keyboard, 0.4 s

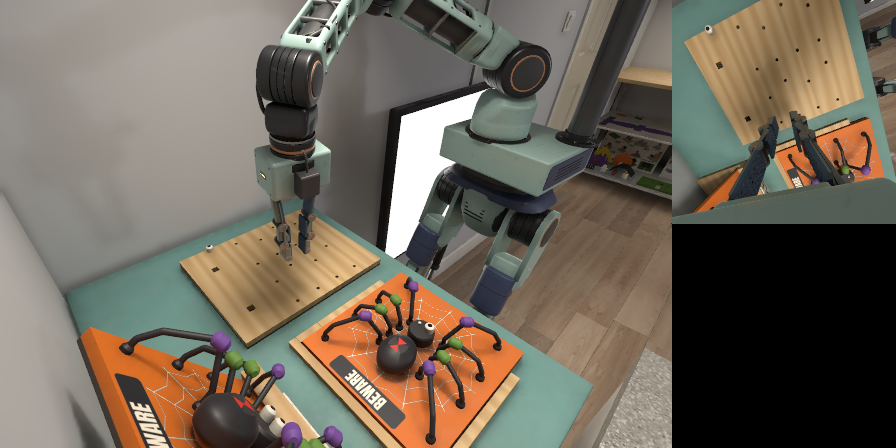R -65 382 491, -4 100 7, 83 -1 56, 24. Camera 486, 1 57 82, 100 -2 0

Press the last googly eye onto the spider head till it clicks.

> a96 r1 w51 i2 e3 j1
